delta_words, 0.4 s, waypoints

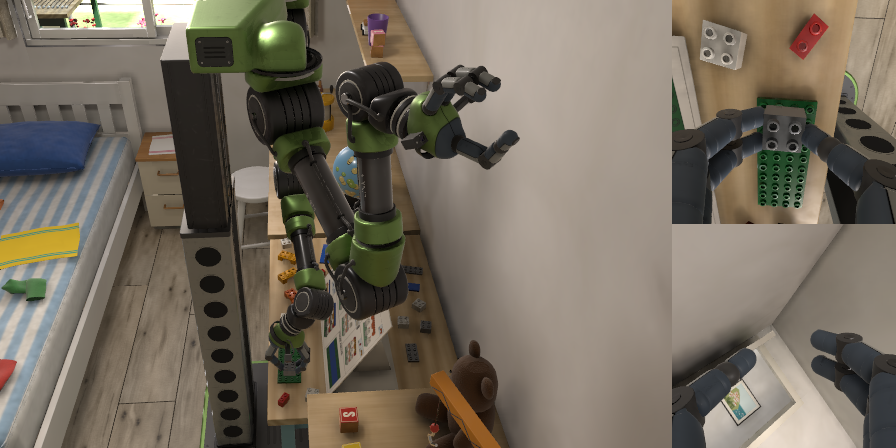R 182 299 599, 40 -53 -75, -52 -80 29, 44, tips 0 -31 146, 12 29 146, -12 29 146. L -96 1247 1020, 3 100 -1, -100 3 -2, 26, tips 0 21 144, 12 -22 146, -12 -22 146. Base. Camera 1305, 1 61 80, 100 -2 0

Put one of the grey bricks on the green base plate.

R right 0 open 1t500501499i500500500m500500500 L left 2 down 18 tipaway 1 ccw 3 close 15t500481493i500519493m500519493 B500500500
